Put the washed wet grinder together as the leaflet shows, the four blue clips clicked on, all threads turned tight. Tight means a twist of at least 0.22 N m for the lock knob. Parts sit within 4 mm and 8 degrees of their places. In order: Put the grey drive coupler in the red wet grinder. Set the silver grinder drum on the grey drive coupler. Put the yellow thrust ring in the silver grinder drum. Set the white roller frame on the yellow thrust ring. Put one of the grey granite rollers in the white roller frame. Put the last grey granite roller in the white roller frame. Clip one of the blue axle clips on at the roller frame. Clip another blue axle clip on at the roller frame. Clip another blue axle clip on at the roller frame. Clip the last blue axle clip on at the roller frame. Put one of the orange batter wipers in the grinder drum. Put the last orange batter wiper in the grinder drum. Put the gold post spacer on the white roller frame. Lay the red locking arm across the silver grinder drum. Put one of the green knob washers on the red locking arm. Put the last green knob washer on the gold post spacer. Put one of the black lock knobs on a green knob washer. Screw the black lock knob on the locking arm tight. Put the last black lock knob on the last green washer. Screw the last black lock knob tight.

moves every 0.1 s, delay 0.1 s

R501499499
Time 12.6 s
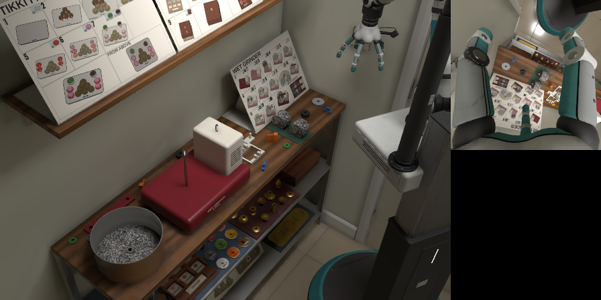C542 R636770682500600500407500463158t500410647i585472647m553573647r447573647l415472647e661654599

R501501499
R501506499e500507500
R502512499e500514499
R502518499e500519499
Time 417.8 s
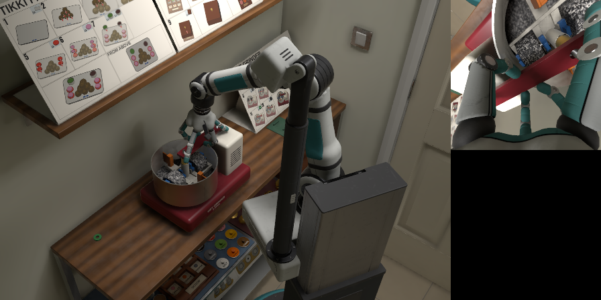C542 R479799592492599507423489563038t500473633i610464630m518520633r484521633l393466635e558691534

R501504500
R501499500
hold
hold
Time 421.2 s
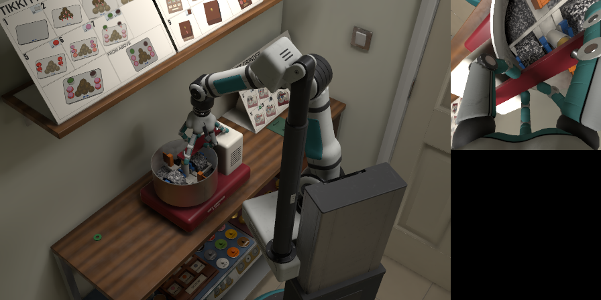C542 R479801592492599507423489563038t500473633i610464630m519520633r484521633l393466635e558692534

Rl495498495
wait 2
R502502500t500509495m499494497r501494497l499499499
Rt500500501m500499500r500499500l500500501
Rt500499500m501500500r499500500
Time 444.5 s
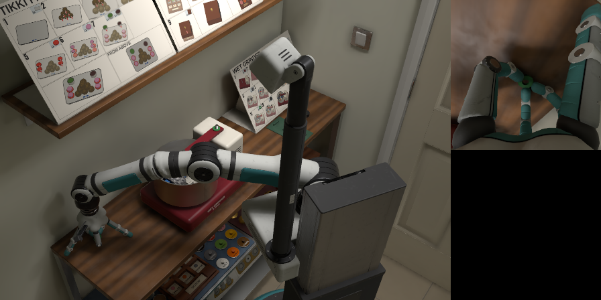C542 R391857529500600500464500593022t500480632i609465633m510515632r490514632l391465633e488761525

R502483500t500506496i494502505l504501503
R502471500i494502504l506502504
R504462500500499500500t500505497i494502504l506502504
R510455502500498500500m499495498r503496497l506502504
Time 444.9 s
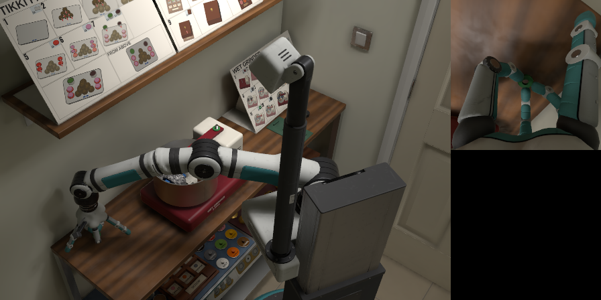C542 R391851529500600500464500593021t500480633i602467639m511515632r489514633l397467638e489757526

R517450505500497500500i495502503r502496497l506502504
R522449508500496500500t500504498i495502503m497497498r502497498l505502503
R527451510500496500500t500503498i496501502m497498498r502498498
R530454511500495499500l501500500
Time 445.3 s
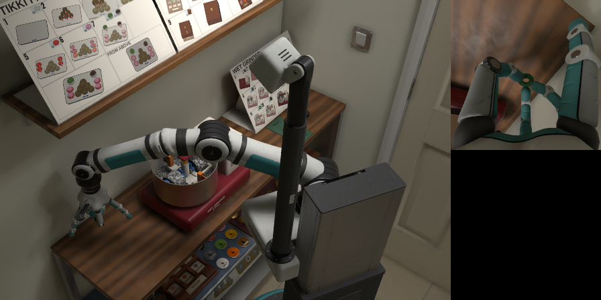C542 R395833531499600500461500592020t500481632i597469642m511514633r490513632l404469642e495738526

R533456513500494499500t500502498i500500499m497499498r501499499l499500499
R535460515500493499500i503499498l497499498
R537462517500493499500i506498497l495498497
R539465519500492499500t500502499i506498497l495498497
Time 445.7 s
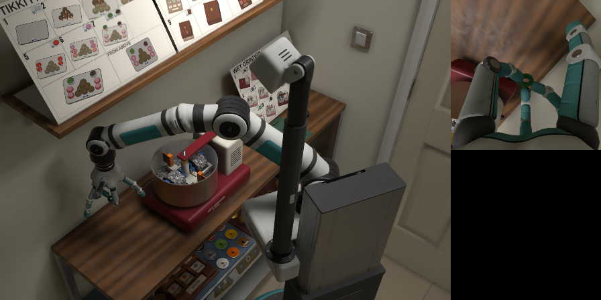C542 R410811537499600500452500588021t500481632i594469642m511515633r490514633l405469642e509719528

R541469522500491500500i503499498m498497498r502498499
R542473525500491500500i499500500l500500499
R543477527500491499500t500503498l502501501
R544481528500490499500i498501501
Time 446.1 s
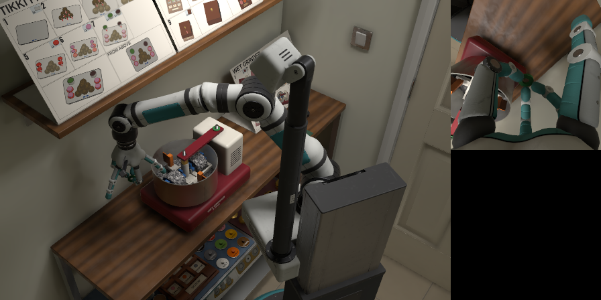C542 R425799546499600500442499582021t500480633i600468640m511515633r490514633l401468640e525705531

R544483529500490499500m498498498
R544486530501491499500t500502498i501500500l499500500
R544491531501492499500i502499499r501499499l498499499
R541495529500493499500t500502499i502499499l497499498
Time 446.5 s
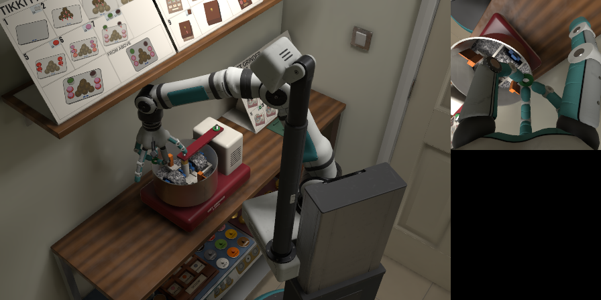C542 R447791560499600500430499571020t500480632i598468640m511515633r490514633l402468640e541696532

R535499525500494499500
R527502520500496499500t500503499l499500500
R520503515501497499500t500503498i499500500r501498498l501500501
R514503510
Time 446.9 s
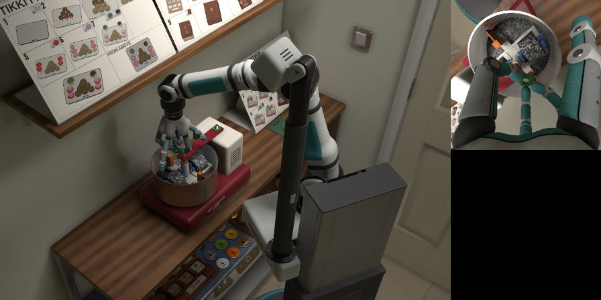C542 R462790571500600499424500565020t500480633i600467639m511515632r490514633l399467639e550693533

R510502507500499500500l501500500
R506501504t500502498i501500500r501499499
Ri502500499l499500499
R502499500
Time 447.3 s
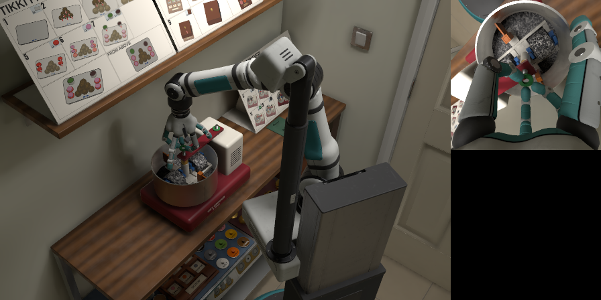C542 R466792575500600500422500563021t500480633i599468640m511515632r490514633l401468640e552693533

Rt500503498i499500500r501498499
Ri498500501l502501501
Ri508497493l492497493
Ri510497492l491497493
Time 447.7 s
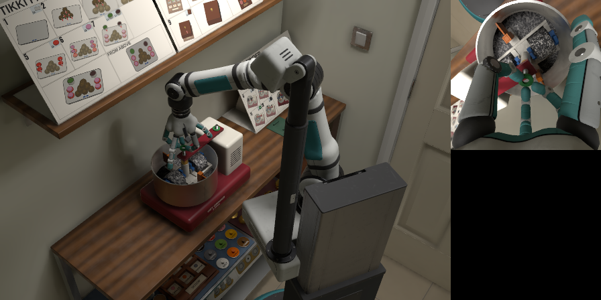C542 R466792575500600500422500563021t500480632i599468639m511515632r490514633l401468639e552693533

Ri510497492l490497492
Ri507498494l493498494
hold
hold
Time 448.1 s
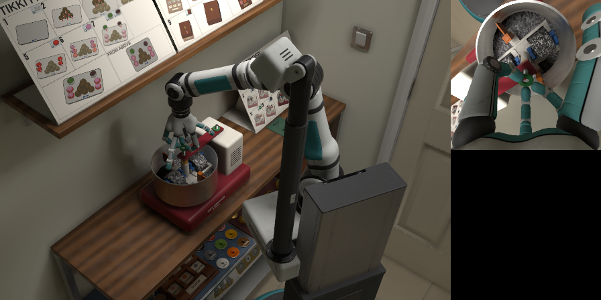C542 R466792575500600500422500563021t500480632i610464631m511515632r490514633l391465631e552693533

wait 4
R501500499
hold
R501501499
R501502499
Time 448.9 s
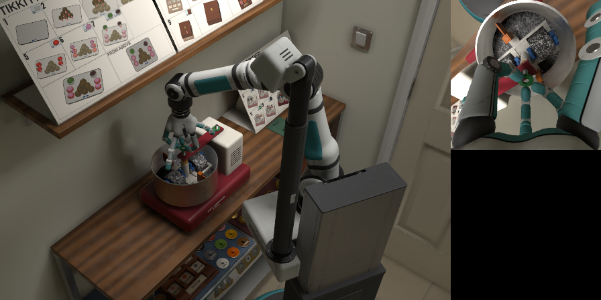C542 R466792575500600500422500563021t500480632i611464629m511515632r490514633l389464629e552693533

R501503500
R502504500
R502504500
R502503499
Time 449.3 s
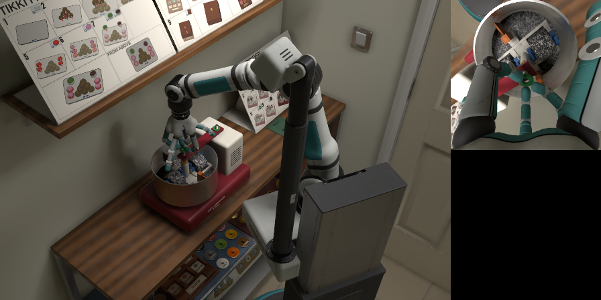C542 R466794575500600500422500563021t500480632i611464629m511515632r490514633l389464629e552693533

R501503499
R501503500
R501503500
R501503500
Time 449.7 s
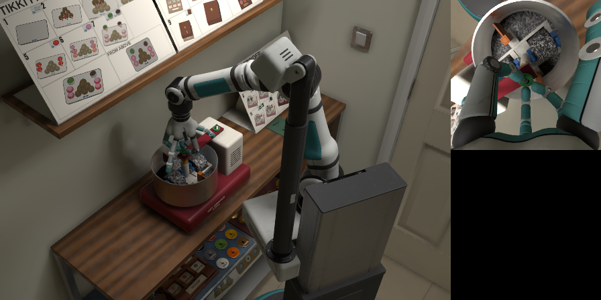C542 R466795575500600500422500563021t500480632i611464629m510515632r490514633l389464629e551693534

R501503499
R502503499
R502503500
R501503500
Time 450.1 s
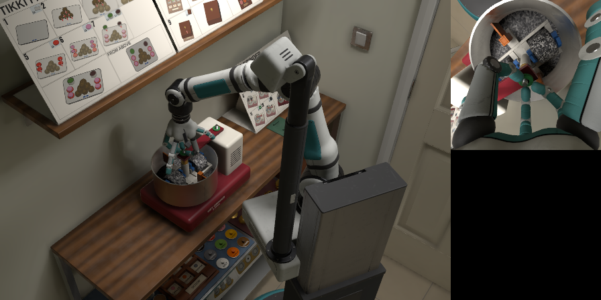C542 R466797575500600500422500563021t500480632i611464629m510515632r490514633l389464629e550693534

R501502500
R502501499
hold
hold
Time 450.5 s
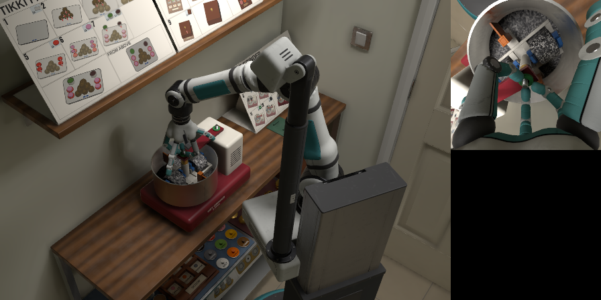C542 R466798575500600500422500563021t500480632i611464629m510515632r490514633l389464629e550693534

R501499500
Rt500501499m499499499r501499499
Rt500499500m500499500r500499500
Rm500501500r500501500
Rt500499500m501501500r499501500
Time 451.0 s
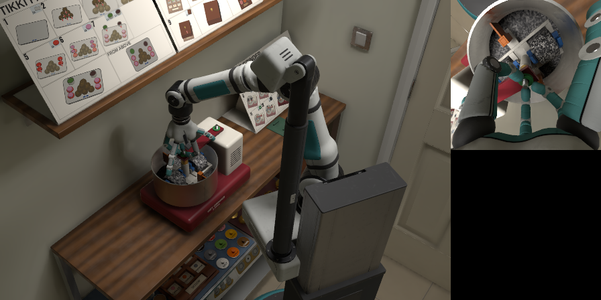C542 R466799575500600500422500563021t500480632i611464629m511514632r490513633l389464629e550693534

Rt500498500m502503500r498504500
Rt500494500i501500500m504505500r495506500l499500500
Rt500491500i500500501m506507500r494508500l500500501
Rt500494500i500500501m505506500r495507500l500500501
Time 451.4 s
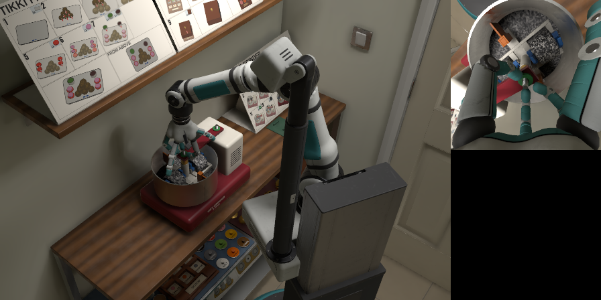C542 R466799575500600500422500563030t500475632i613464629m513518632r487518633l388464629e550693534

Ri501500500l500499500
hold
hold
hold
R501488499l500501500
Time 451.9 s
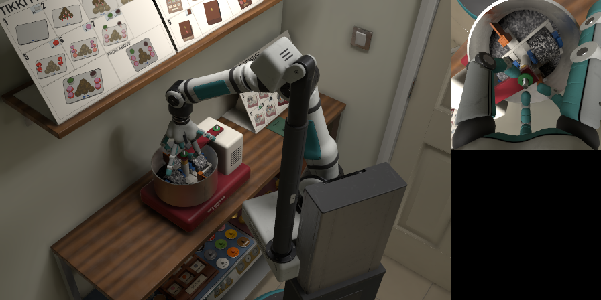C542 R466799575500600500422500563042t500471632i612464630m517523632r483523633l388463629e550693534

R501478499
R502476500
R502479500
R501487500
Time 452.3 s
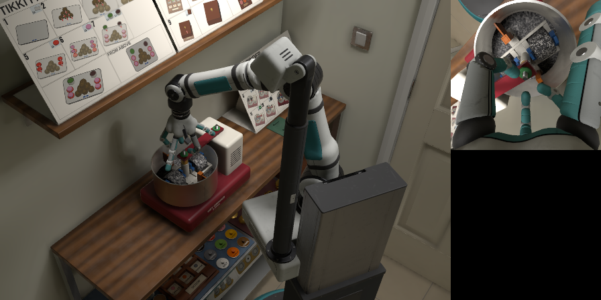C542 R466793575500600500422500563042t500471632i612464630m517523632r483524633l388464629e552693533

hold
hold
hold
R502499499m500501501
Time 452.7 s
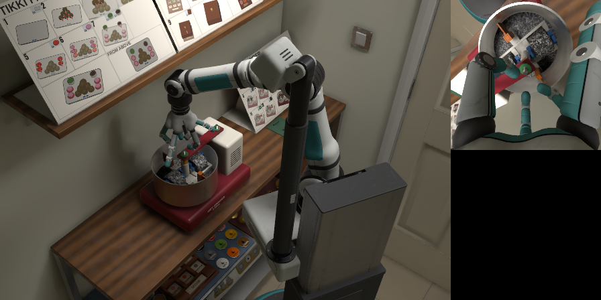C542 R466788575500600500422500563042t500471632i612464630m517523632r483524633l388464629e553692533

Rt500493506i497501502m504506506r496506506l503501503
Rt500478514i489503509m515521515r485521515l512504510
Rt500455515i480506513m525535515r475535515l521506514
Rt500454508i480506511m529541507r471540507l523507514
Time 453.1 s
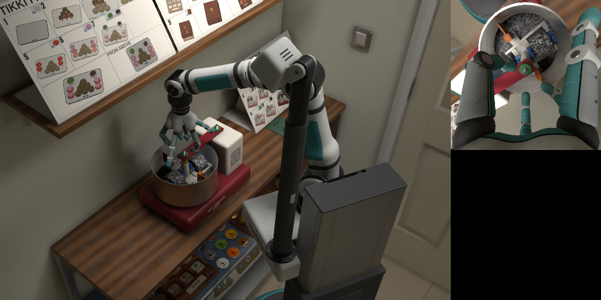C542 R466788574500600500422500563060t500462640i607466635m522531640r478531640l391465633e553692533

Rt500467500i486505506m520527500r480527500
Rt500481497m512516497r488516497
hold
hold
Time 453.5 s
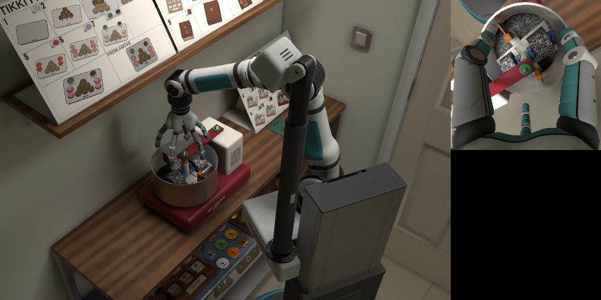C542 R466788574500600500422500563158t500413647i585473647m552571647r448571647l413472646e553692533

hold
R510497506t500505500i498500500m499499500r501499500l502501500
R521495514500499500500t500508500i494502500m497496500r503496500l506502500
R533494522t500510500i491503500m495493500r505494500l508503500
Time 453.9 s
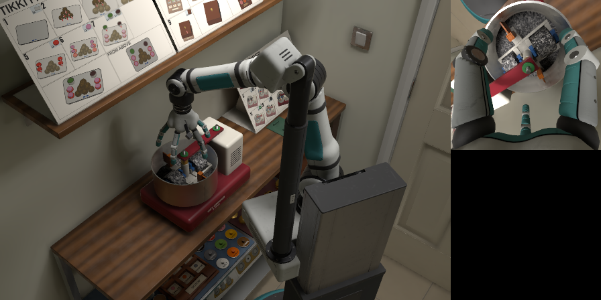C542 R469788576500600500422500563158t500413647i584473646m552572647r448572647l416472647e554692533

R540494528500498500500t500510500i490503500m494492500r506492500l509503500
R542494532501498500500t500508500i490503500m494492500r506492500l509503500
R543496534501498500500t500506500i490503500m494492500r506492500l510503500
R543498535500497499500t500504500i490503500m494492499r506492499l510503499
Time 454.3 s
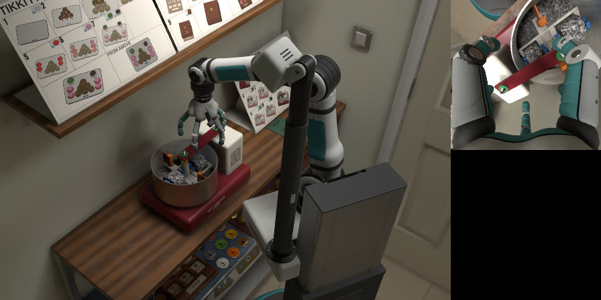C542 R486786589499600500420499561135t500425647i571477647m545562647r455562647l427476647e562690531

R542499536500497499500t500504500i490503500m494492500r506492500l510503500
R541502536501497499500t500506500i490503500m494491500r506491500l510503500
R541504536501497499500t500507500i489504500m494491500r506491500l511504500
R540506537500497500500t500508500i489504500m493491500r506491500l511504500
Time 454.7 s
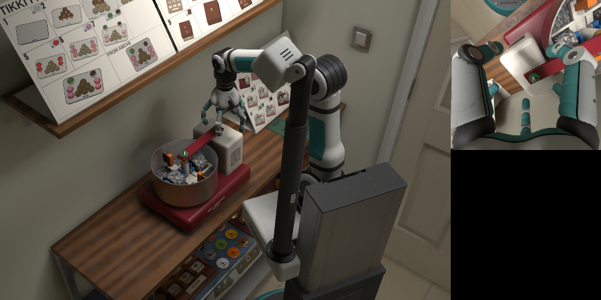C542 R501786603500600500418500557118t500431647i561480647m538553647r462553647l438480647e566690532

R539509537500497500500t500508500i489504500m493491500r507491500l511504500
R539512537501497499500t500508500i489503500m493491500r507491500l511504500
R539514536501497499500t500508500i489503500m493491500r507490500l511503500
R538517536501497499500t500509500i489504500m493490500r507490500l511503500
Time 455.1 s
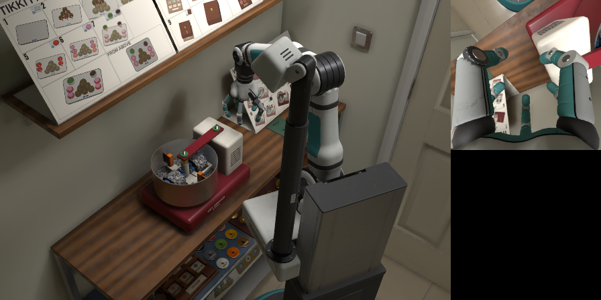C542 R520791622500600499415500553090t500442647i546485647m529541647r471541647l453485647e566691537

R537519536501497500500t500510500i490503500m493490500r507490500l511503500
R536520536501497500500t500510500i495502500m497495500r503495500l505502500
R535521535501497499500t500510500i496501500m497496500r503496500l505502500
R534523535501496499500t500511500
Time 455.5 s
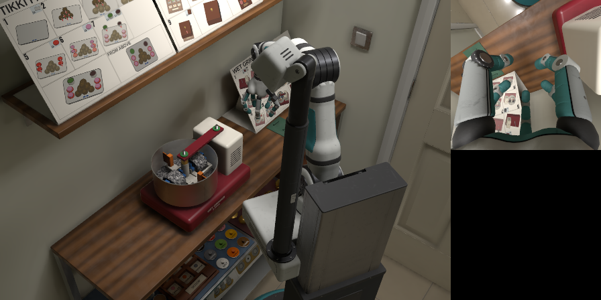C542 R534798636499600500413500549067t500453647i536488647m523531647r477531647l463488647e566694549

R534524535501497500500t500503499i494502498m496494498r504494498l506502498
R534524535501497500500t500510496i483506493m489485493r511485493l517506493
R534524535501497500500t500502500i501500500m500501500r500501500l499500500
R534524534501497499500t500505499i497501499m498497499r502497499l503501499
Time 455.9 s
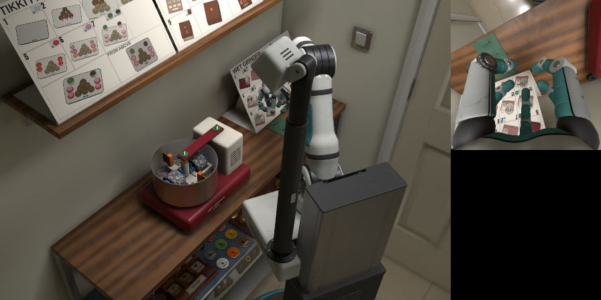C542 R551810654499600500410500544043t500465645i526492643m516522643r484522643l474492643e567699563

R533524535501497499500t500499502i509497503m506507503r495508503l492497503
R532525535501497500500l495498502
R532525535501498500500i505498502m503505502
R532525535501498500500r498502501
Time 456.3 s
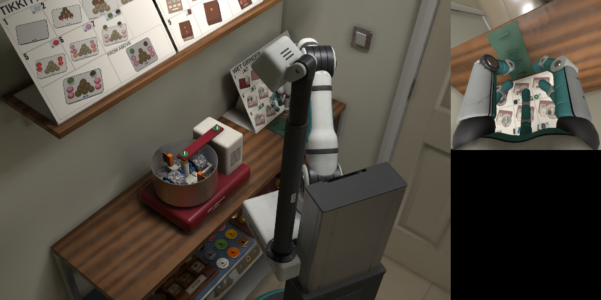C542 R565822669499600500408500540053t500465646i533489646m520527646r480528646l467489646e571709578

R531525536501497500500
R531525536
R530524535500498499500
R526521531
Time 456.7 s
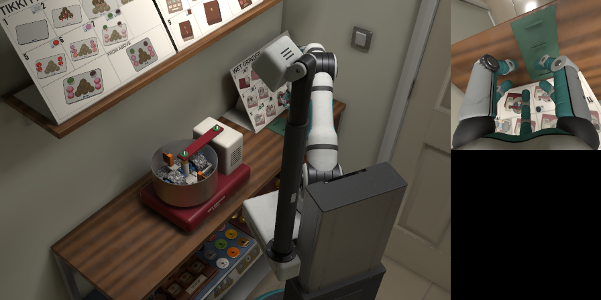C542 R579833685499600499407500537056t500464647i534489646m521529647r479529647l466489646e576723592

R522519526501499500500
R517514520
R512510515501499500500
R509506510
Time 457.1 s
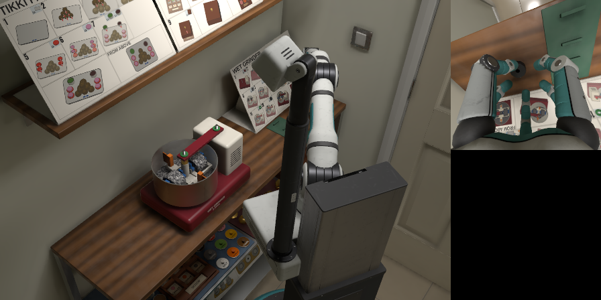C542 R588841697499600499406500535056t500464647i534489646m521529647r479529647l466489646e581739602

R506504507
hold
R500500500
hold
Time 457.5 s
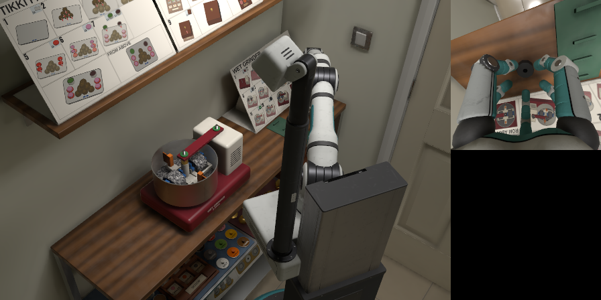C542 R590843699500600500406500535056t500464647i534489646m521529647r479529647l466489646e582745604

hold
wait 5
R499498498
hold
hold
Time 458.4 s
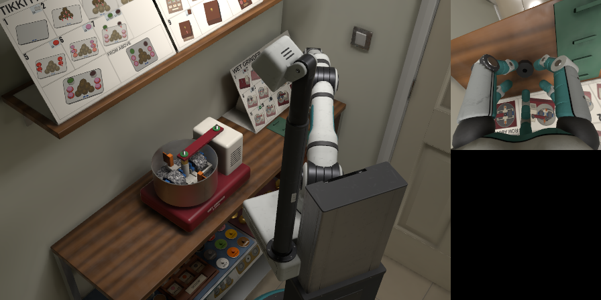C542 R590843699500600500406500535056t500464647i534489646m521529647r479529647l466489646e582744604

hold
R501507499
R501515499
R501518499
R501516499
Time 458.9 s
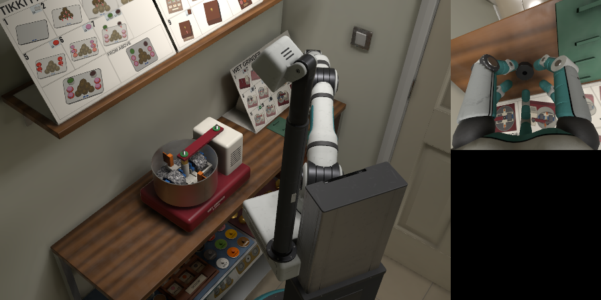C542 R590846699500600500406500535056t500464647i534489646m521529647r479529647l466489646e582746605

R501512498
R500509498
R500504499
hold
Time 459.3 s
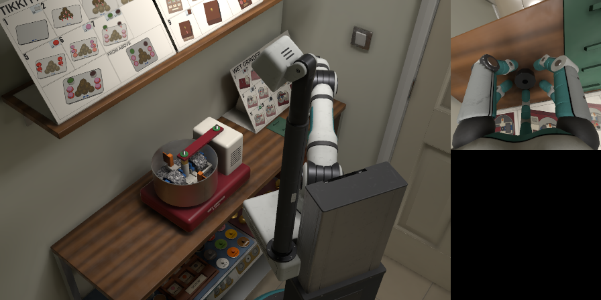C542 R591852699500600500406500535056t500464647i534489646m521529647r479529647l466489646e582749606

hold
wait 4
Rt500503500i497501500m498497500r502497500l503501500
Rt500507500i494502500m496494500r504494500l506502500
Rt500510500i491503500m494492500r506492500l509503500
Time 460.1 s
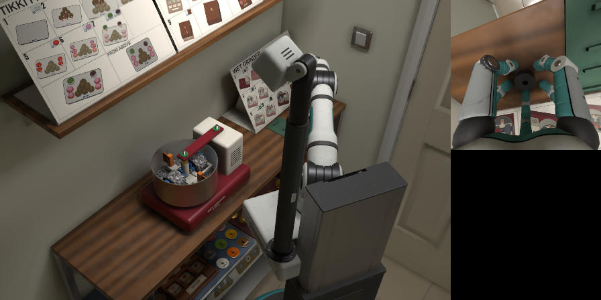C542 R591853699500600500406500535054t500465647i533489646m520529647r479529647l467489646e582749606

Rt500505500i495502500m499498500r503496500l505502500
Rt500505498i493502497m496494497r505494497l507502497
Rt500501500i499500500m499498500r501499500l501500500
Rt500503500m498497500r502497500l503501500
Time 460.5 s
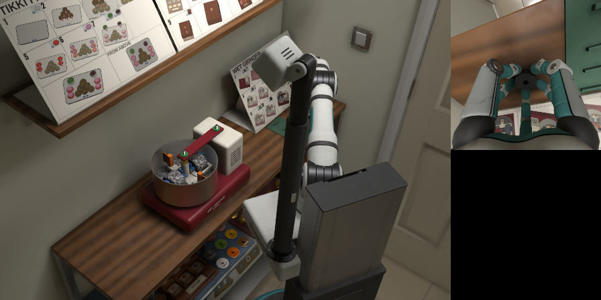C542 R591853699500600500406500535036t500474646i525492646m515521646r485521646l475492645e582749606

Rt500499500m500500501r500499500l500500501
Rt500505497i491503496m495493496r506492495l508503496
Rt500509495i486505493m492489493r509488493l513504493
Rr508489494
